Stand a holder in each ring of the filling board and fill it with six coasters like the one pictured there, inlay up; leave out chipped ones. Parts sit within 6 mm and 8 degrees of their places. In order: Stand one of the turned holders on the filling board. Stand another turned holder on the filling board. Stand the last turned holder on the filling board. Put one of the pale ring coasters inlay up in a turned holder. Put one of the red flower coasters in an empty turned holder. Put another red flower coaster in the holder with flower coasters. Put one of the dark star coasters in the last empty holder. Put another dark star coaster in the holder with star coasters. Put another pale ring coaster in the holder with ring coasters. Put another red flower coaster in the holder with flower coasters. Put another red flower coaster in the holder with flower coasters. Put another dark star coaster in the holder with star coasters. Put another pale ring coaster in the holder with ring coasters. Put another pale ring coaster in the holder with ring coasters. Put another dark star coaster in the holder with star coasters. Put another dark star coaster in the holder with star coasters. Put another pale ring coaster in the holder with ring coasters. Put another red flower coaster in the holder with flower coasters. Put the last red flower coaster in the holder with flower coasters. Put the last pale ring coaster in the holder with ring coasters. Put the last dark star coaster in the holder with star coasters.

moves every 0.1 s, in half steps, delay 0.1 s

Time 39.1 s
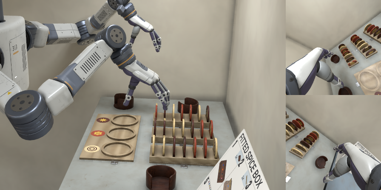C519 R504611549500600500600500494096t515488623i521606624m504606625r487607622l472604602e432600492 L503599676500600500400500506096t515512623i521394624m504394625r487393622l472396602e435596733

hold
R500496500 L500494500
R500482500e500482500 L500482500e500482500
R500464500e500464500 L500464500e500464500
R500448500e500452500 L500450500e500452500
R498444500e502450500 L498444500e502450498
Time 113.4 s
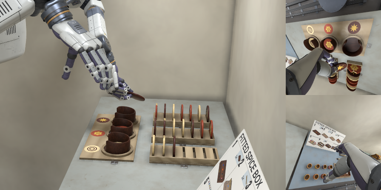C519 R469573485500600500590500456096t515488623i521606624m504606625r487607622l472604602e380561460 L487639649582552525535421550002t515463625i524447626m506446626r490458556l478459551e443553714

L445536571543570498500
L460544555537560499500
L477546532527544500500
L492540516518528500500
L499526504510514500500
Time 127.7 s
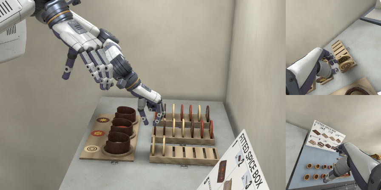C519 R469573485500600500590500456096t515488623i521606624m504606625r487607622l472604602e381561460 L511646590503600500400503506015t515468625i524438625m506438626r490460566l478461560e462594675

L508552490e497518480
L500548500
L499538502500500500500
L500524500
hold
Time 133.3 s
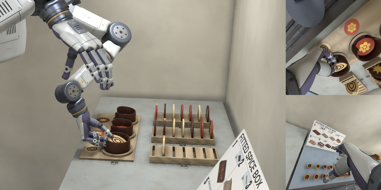C519 R469573485500600500590500456096t515488623i521606624m504606625r487607622l472604602e381561460 L473664596592539496539408498002t515461624i524444625m506444625r489458556l478458551e476584655

hold
hold
L500500500499500502500t501493498i499504499m500504498
L500502500499500506500t500499500i500501500m500501500
L502504501500500510500t500502500i500498500m500498500
L502504500501500514500t500504500i500496500m500496500
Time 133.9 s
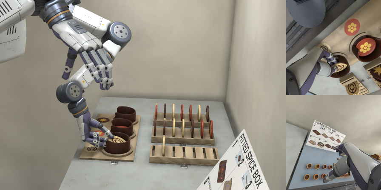C519 R469573485500600500590500456096t515488623i521606624m504606625r487607622l472604602e381561460 L473664596591542495542409498004t515462625i524443626m506443626r489458556l478458551e476584655

L502504500500500516500t500506499i500494499m500494499r500501502l500501501
L500502500500500518500i500496500r500501504l500501504
L496502501502500516500t500503500m500498500l500501503
L490502500501500512500r500501506l501501505
L480500501500500508500
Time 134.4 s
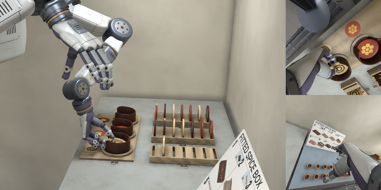C519 R469573485500600500590500456096t515488623i521606624m504606625r487607622l472604602e380561460 L472666596584554496554416497015t515468624i524438625m506438625r490459560l478460554e477581658

L471492501r500501505l501501504
L469470501496494501500r500500502
L477448499492484500500r500500502
L496428501482466500500e504476524
L522420505471446501500
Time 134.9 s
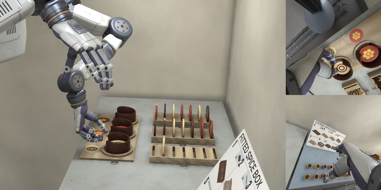C519 R469573485500600500590500456096t515488623i521606624m504606625r487607622l472604602e380561460 L466658596583556500556417505015t515469624i524438625m506438625r490460566l479461559e477581659

L561432512464428503500
L593448518457416502500
L613460524453412501500
L619466524453412501500
L628474526453410501500
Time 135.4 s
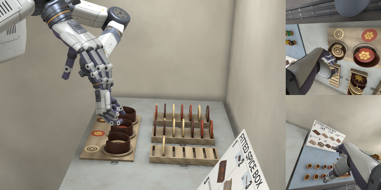C519 R469573485500600500590500456096t515488623i521606624m504606625r487607622l472604602e380561460 L486644602570564532532432566015t515469624i524438625m506438625r490460566l479461559e474573675

L630480528453410501500e483482541
L636488533451410502500e487486530
L636494535451410502500
L637498536453410501500
L635500537453412501500
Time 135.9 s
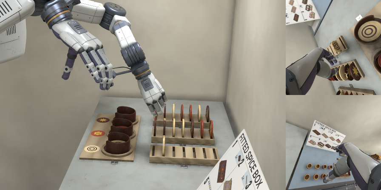C519 R469573485500600500590500456096t515488623i521606624m504606625r487607622l472604602e381561460 L519640610534583544466467588015t515469624i524438625m506438625r490460566l479461559e470569685

L630504536453414501500
L626510535455416501500
L624512534457418502500
L622516534459420502500e518524448
L613520532461426501500e521520441
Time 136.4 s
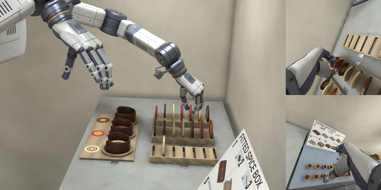C519 R469573485500600500590500456096t515488623i521606624m504606625r487607622l472604602e381561460 L551642619505598521411494546015t515469624i524438625m506438625r490460566l479461559e471574680

L597526528467436500500
L564538519477456499500
L533550508489476498500
L511554502498490499500
L501548498
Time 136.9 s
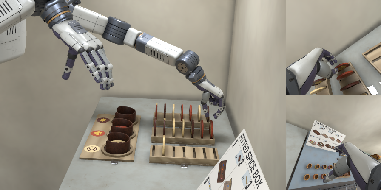C519 R469573485500600500590500456096t515488623i521606624m504606625r487607622l472604602e381561460 L569651624500600500400500506015t515469624i524438625m506438625r490460566l479461559e475580666

L500536498
L500524498
hold
hold
hold
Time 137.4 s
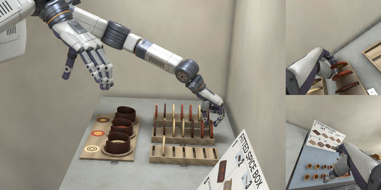C519 R469573485500600500590500456096t515488623i521606624m504606625r487607622l472604602e381561460 L569658624500600500400500506015t515469624i524438625m506438625r490460566l479461559e475583661

Lt500495500i499505500m500505500
L500502500
Lt500495500i500506500m500505500
Lt500495500i500506500m500505500
Lt500495500i500506500m500505500
Lt500499499i500502499m500501499
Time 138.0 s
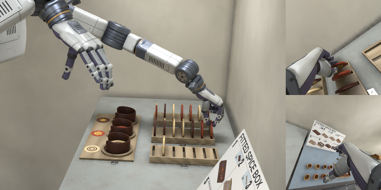C519 R469573485500600500590500456096t515488623i521606624m504606625r487607622l472604602e381561460 L569658624500600500400500506005t515464625i524444626m506443626r490460566l479461559e475583661

Lt501493497i499503498m500502498r500500499
Lt502487495i498505497m500504497r500500497l501500498
Lt502484494i498507497m499506497
Lr500500497l501500497
L500492500t501486495r500500497
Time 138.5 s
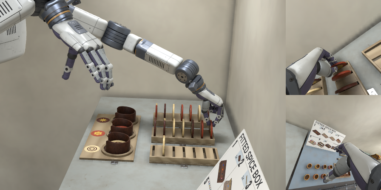C519 R469573485500600500590500456096t515488623i521606624m504606625r487607622l472604602e381561460 L569658624500600500400500506002t515462624i524445625m506444625r490460564l479461558e475583661

L500478500l501500498
L500450500r500500497l500500498
L500416500
L490400500504508501500r500499497l500499498e501454547
L471408501513522501500e497452554
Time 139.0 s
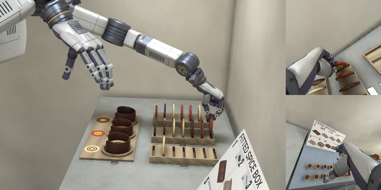C519 R469573485500600500590500456096t515488623i521606624m504606625r487607622l472604602e381561460 L569648623500600500400500506002t515462624i524445625m506444625r490460560l479461554e475580666

L444436499527542500500
L415468498541562498500r500499498l500499498
L395494499551576498500
L386506499553582499500
L383508500555586499500r500499499l500499499
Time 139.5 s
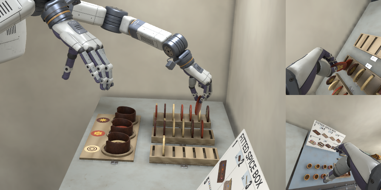C519 R469573485500600500590500456096t515488623i521606624m504606625r487607622l472604602e381561460 L553634624507596526411495545002t515462624i524445625m506444625r490459557l478459552e472570681

L381508500555584499500
L379510503555584499500e478476538
L380510505557586498500
L382510506557586498500
L382510506555584499500
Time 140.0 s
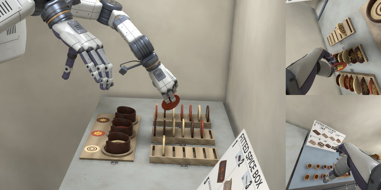C519 R469573485500600500590500456096t515488623i521606624m504606625r487607622l472604602e381561460 L524635626541575552462462584002t515462624i524445625m506444625r490458556l478458551e465565693

L383514508555582499500
L391518508553580499500
L395526509553578499500
L400532510551576500500
L404534511551574498500e501514496
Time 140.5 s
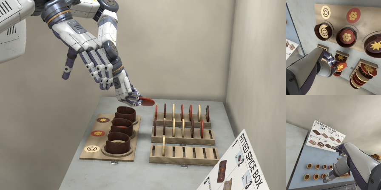C519 R469573485500600500590500456096t515488623i521606624m504606625r487607622l472604602e381561460 L496638627578550538518424562002t515462624i524445625m506444625r490458556l478458551e461565698

L408534512549572498500
L424538510543564498500
L446548507535552500500
L470550505525538500500
L488542503515522501500
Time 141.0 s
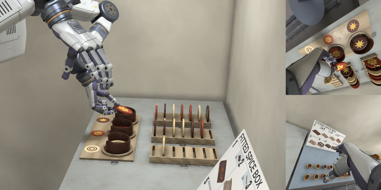C519 R469573485500600500590500456096t515488623i521606624m504606625r487607622l472604602e381561460 L476647629592539503539408509002t515462624i524445625m506444625r490458556l478458551e461570696

L499528502508510500500
L500512500
hold
hold
hold
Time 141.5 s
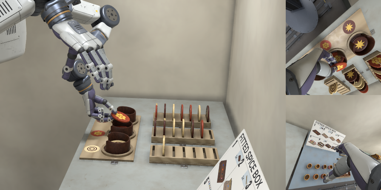C519 R469573485500600500590500456096t515488623i521606624m504606625r487607622l472604602e381561460 L474653629592539496539408498002t515462624i524445625m506444625r490458556l478458551e462573694

L502508500
L500518500500502500500
L500528500501502498500
L500534502
L500534502501500498500
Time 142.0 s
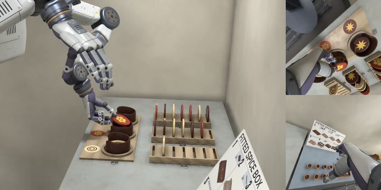C519 R469573485500600500590500456096t515488623i521606624m504606625r487607622l472604602e381561460 L474657629592538496538408497002t515462624i524445625m506444625r490458556l478458551e462575693

L502526501
L502516500
L504510499
hold
hold
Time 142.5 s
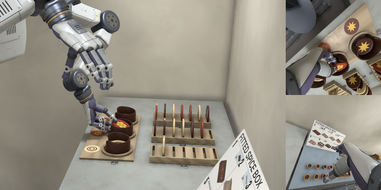C519 R469573485500600500590500456096t515488623i521606624m504606625r487607622l472604602e381561460 L475663629593537496537407497002t515462624i524445625m506444625r490458556l478458551e462578690

hold
L500500500500500502500t501494498i499504499m500503499
L502502500499500506500t499500500i500501500m500501500
L502502500501500512500t500502500i500498500m500498500
L502502501502500516500t500504500i500496500m500496500
L500504500500500518500i500495500m500496500e507480504
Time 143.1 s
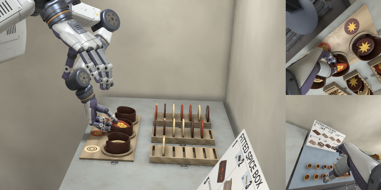C519 R469573485500600500590500456096t515488623i521606624m504606625r487607622l472604602e381561460 L475663629590543496543410497006t514464624i524443626m506443625r490458556l478458551e462577691

L500504500500500518500i500497500m500496500
L496502501500500516500
L490500500501500514500m500497500
L480498501500500508500
L471492501m499500500
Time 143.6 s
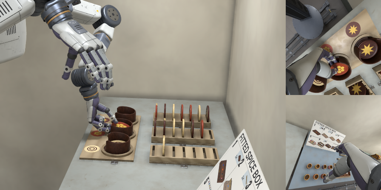C519 R469573485500600500590500456096t515488623i521606624m504606625r487607622l472604602e381561460 L474664629583555496555417496012t514467624i524440626m506438625r490458556l478458551e463573692

L467474502498494500500m500501500
L473456500494484501500i500499500r500500501l500500501
L489442497486464501500t500501500m501500500r500500503l500502504
L507436494479446499500r500501503l500501503
L533444492472428496500r500502507l501502505
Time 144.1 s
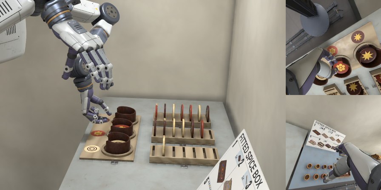C519 R469573485500600500590500456096t515488623i521606624m504606625r487607622l472604602e381561460 L468654629582556507555418512013t514467624i524439626m506439625r490458558l478459553e462571695

L557456490466416496500t501501500l500500503
L577464487462408495500l500500503e503482503
L588470489461406493500r500500502l500500502e507484496
L594472487461404491500r500500502l501501503
L596474489459406492500
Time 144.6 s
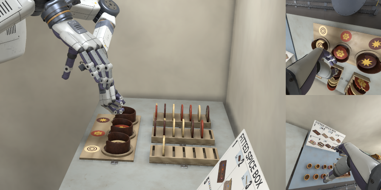C519 R469573485500600500590500456096t515488623i521606624m504606625r487607622l472604602e381561460 L484644628563562547519429568014t515468624i524439626m506439625r490460565l478460558e462567696

L605478491456406490500
L614484495454406491500
L622492495452408489500
L627496496452410487500e514508480
L631500497451412485500e517512475
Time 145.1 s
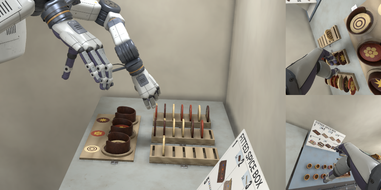C519 R469573485500600500590500456096t515488623i521606624m504606625r487607622l472604602e381561460 L512640626522581555449462577014t515468624i524439626m506439625r490460566l479461560e464567694

L635502498450414488500
L638508499448420490500
L636514500447426492500
L630522499449432492500
L614528501455442493500
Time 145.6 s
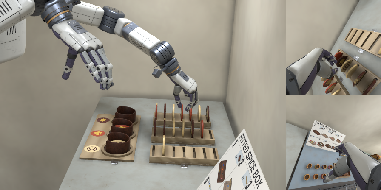C519 R469573485500600500590500456096t515488623i521606624m504606625r487607622l472604602e381561460 L546643625500598520405493531014t515468624i524439626m506439625r490460566l479461560e469572685

L579540501470460495500
L541550500485478498500
L514554499495492497500e504520472
L504548499
L500538500
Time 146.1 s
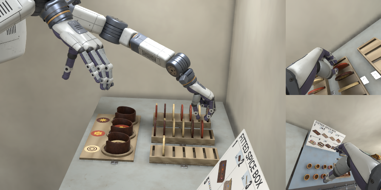C519 R469573485500600500590500456096t515488623i521606624m504606625r487607622l472604602e381561460 L560653624499600500400499506014t515468624i524439626m506439625r490460566l479461560e472580673

L498526500
L500512500
hold
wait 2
Lt500496500i500506500m500504500
hold
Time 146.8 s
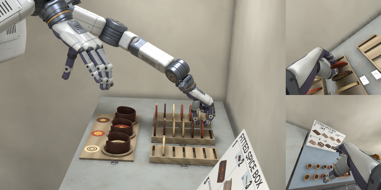C519 R469573485500600500590500456096t515488623i521606624m504606625r487607622l472604602e380561460 L560658624500600500400500506014t515468624i524439626m506439625r490460566l479461560e472582671

Lt500496500i500506499m500504500
Lt500496500i500506499m500505500
Li500504500
Lt500501500i499500500m500505500
Lt500497499i499502499m500501499
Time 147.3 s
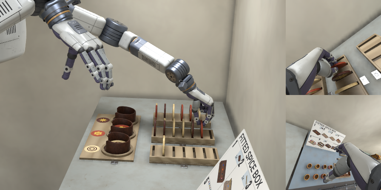C519 R469573485500600500590500456096t515488623i521606624m504606625r487607622l472604602e380561460 L560658624500600500400500506004t515465625i524446626m506445625r490460566l479461560e472582671

Lt501491497i499504498m500502498r500500499l500500499
Lt501485495i499507497m500504497r500500497l500500497
Lt501485495i498507497m500506497l501500497
L498492500r500500497
L500478500r500500497l501499498
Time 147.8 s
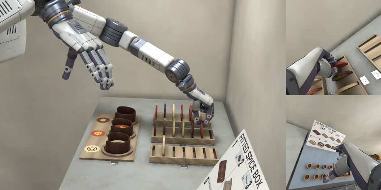C519 R469573485500600500590500456096t515488623i521606624m504606625r487607622l472604602e380561460 L560658624500600500400500506002t515463624i524446625m507445625r490460564l479461557e472582671

L500448500l500500498
L500414500r500500497l500500498
L482398502499500494500r500500497l500500498
L455408503498500484500
L419440507500500473500r500499498l500499498
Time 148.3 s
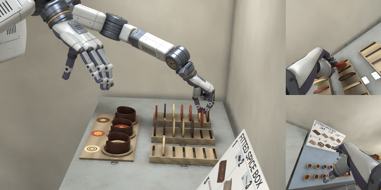C519 R469573485500600500590500456096t515488623i521606624m504606625r487607622l472604602e380561460 L559642624502600500400502506002t515463624i523446625m507446625r491460560l479460554e471577678

L385476510499500461500e439482595
L361500512499500453500e431488589
L352508508498500449500r499499499l500499499e435498570
L349508506495500448500
L347512507495500448500
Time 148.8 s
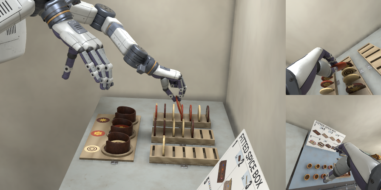C519 R469573485500600500590500456096t515488623i521606624m504606625r487607622l472604602e381561460 L531635626536593500407536506002t515463624i523446625m507446625r490459558l479459552e456572699

L349516506497500445500i499507498r500499499l500499499
L349526506497500445500
L353536507497500445500e461580485
L360550508497500447500e458592471
L375560504498500451500e448600463
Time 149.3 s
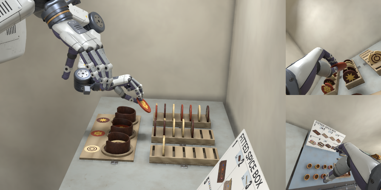C519 R469573485500600500590500456096t515488623i521606624m504606625r487607622l472604602e381561460 L495638628575566497434575503002t515463624i524446626m507445625r490458556l478458551e445584703

L406568503499500461500e436594466
L441564502500500473500e438574472
L472552503500500484500e448550482
L492532500e467528490
L498516500
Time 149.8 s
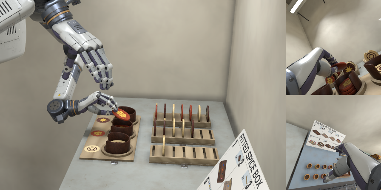C519 R469573485500600500590500456096t515488623i521606624m504606625r487607622l472604602e381561460 L475651629592540495460592502002t515463624i524446626m507445625r490458556l478458551e431604696

L500506500
hold
hold
L500506500
L500514500e484510496
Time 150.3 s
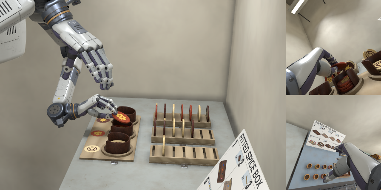C519 R469573485500600500590500456096t515488623i521606624m504606625r487607622l472604602e381561460 L475653629592539495461592502002t515463624i524446626m507445625r490458556l478458551e429606695

L500522500e476516496
L500528500e480516493
L500526500
L504520499
L504514499
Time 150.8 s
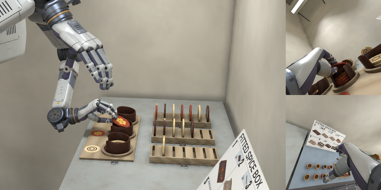C519 R469573485500600500590500456096t515488623i521606624m504606625r487607622l472604602e381561460 L475658629592539495461592502002t515463624i524446626m507445625r490458556l478458551e425609694

L504508499
hold
hold
hold
Lt501493498i499503499m499503499
L500502500501500504500t500499500i500501500m500501500
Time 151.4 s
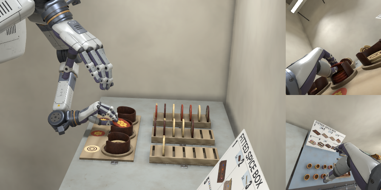C519 R469573485500600500590500456096t515488623i521606624m504606625r487607622l472604602e381561460 L475660629592539495461592502002t515463624i524446626m507445625r490458556l478458551e425610693

L500504500502500508500t500502500i500498500m500498500
L500506500500500510500t500504500i500496500m501496500
L500506500500500510500t500504500i500495500m500495500
L498506500500500510500t500503500
L492504502500500510500
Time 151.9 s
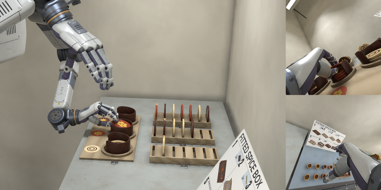C519 R469573485500600500590500456096t515488623i521606624m504606625r487607622l472604602e381561460 L475662629589545496455589503010t515467624i524442626m507442625r490458556l478458551e425609694

L486502501500500508500
L475496500
L469488501
L474464502501500506500
L488440501501500512500t500499500i500498500m500499500r500501502l500501502
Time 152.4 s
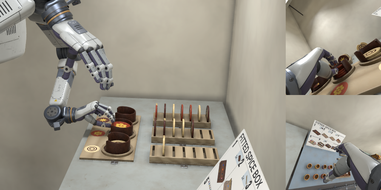C519 R469573485500600500590500456096t515488623i521606624m504606625r487607622l472604602e381561460 L471661629586550496450587503013t515469624i524440626m507440625r490458556l478458551e424608696

L527424500502500524500r500501504l500501503
L569424497502500534500l501502505e557422540
L610434494502500543500r500501506l500501503
L631450490501500547500m499499500l501502504
L644464491502502549500r500500504l501501504
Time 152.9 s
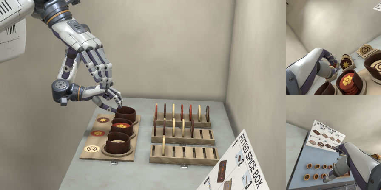C519 R469573485500600500590500456096t515488623i521606624m504606625r487607622l472604602e380561460 L481645629572569497431572504014t515468624i524438626m507439625r490459561l478460555e433592705

L646476491502502549500r500500502l501501503
L648490492502500549500r500500502e556462484
L653498493501498547500l500500501e558482469
L653506493501498547500
L652512491501500547500
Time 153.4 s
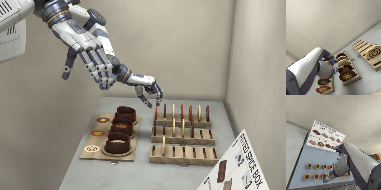C519 R469573485500600500590500456096t515488623i521606624m504606625r487607622l472604602e381561460 L517641627537593499407537506014t515468624i524438626m506438625r490460566l479461559e448579703

L642520492500500543500
L628528491501500539500
L587542493502500526500
L547552497501500514500
L517558502501500506500
